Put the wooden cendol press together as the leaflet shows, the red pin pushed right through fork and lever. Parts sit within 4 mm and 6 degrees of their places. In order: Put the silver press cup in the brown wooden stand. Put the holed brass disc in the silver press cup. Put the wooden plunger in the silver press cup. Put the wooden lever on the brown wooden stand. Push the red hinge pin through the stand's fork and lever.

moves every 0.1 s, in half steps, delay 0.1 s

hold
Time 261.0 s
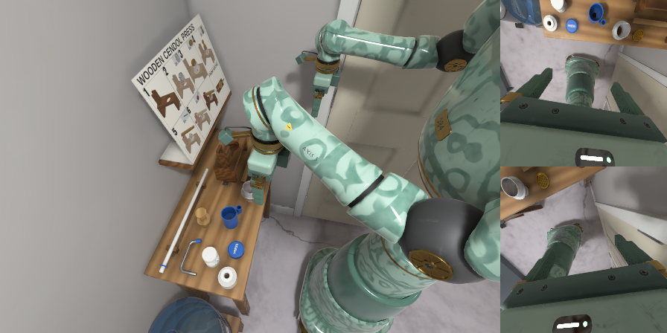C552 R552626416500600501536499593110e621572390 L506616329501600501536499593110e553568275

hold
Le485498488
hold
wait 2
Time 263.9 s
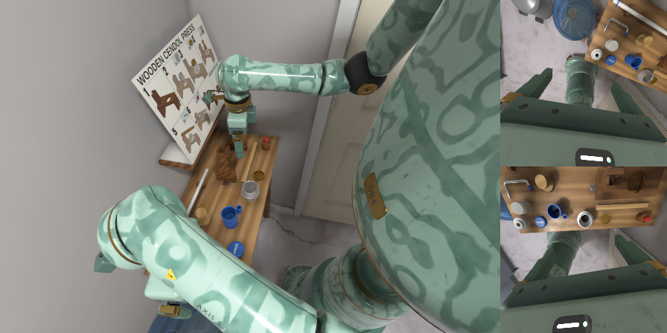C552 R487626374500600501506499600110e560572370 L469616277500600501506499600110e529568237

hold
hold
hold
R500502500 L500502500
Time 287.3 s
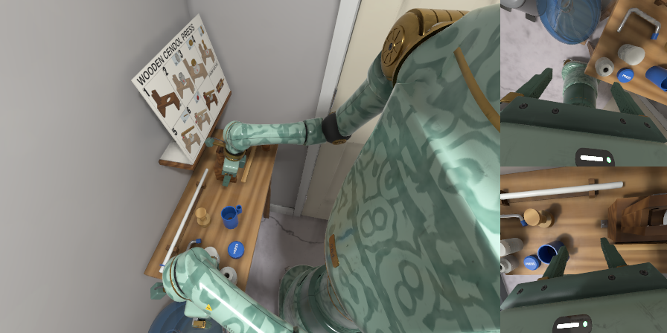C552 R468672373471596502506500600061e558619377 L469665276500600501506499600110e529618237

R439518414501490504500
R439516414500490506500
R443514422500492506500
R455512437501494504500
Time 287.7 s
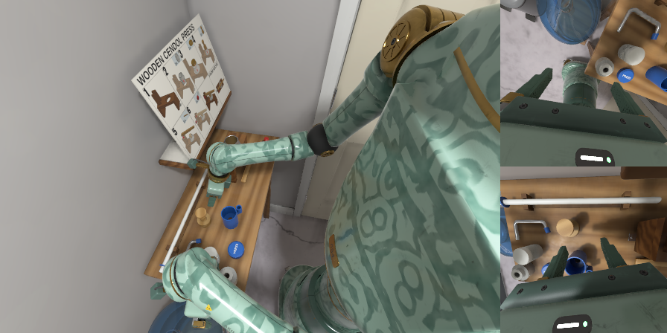C552 R456676355468595500500500600061e547620366 L469665276500600501506499600110e529618237

R469508458500496502500
R487502481
hold
R502500500
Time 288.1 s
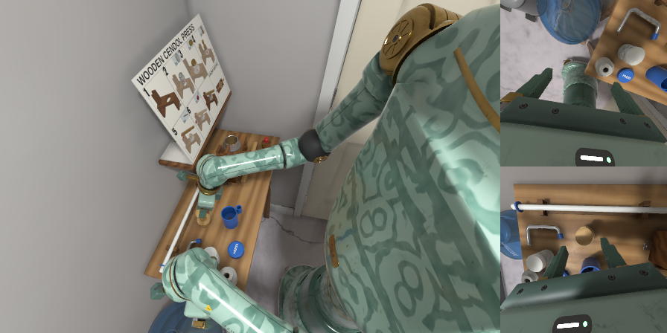C552 R450677347467594500498500600061e540619360 L469665276500600501506499600110e529618237

hold
R500500500
hold
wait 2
R494518501500498500500
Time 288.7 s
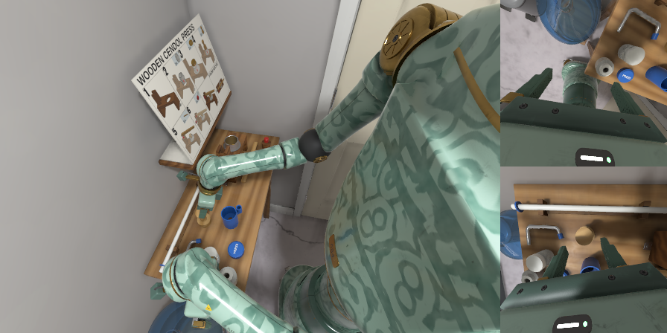C552 R450677347467594499498500600061e540619360 L469665276500600501506499600110e529618237

R486538503500496502500
R482546502
R484542500
R485536500
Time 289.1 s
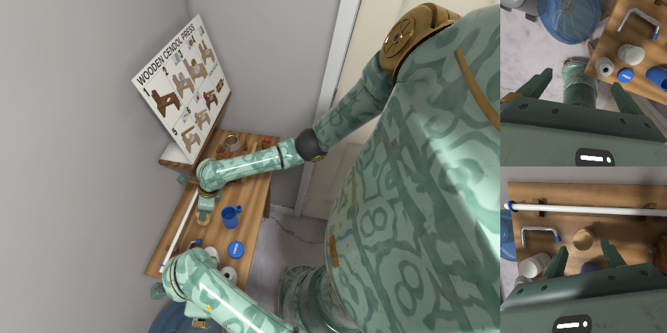C552 R448684348466594499496499600061e537618360 L469665276500600501506499600110e529618237

R489530499
R494518500
hold
hold
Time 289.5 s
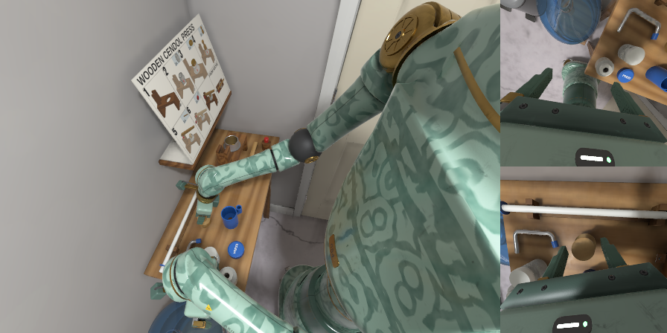C552 R445690348466594499496500600061e532616358 L469665276500600501506499600110e529618237

R500498500500500500460
R500498500500500500460
R500498500500500500460
hold
